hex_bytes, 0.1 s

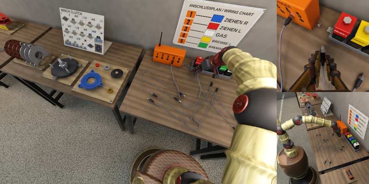R 418 643 571, -8 90 43, 98 0 18, 13. Base. Camera 740, 0 85 52, 100 0 0

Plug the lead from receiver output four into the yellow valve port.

80E87B7E07AC7FC8C0FFF800800800
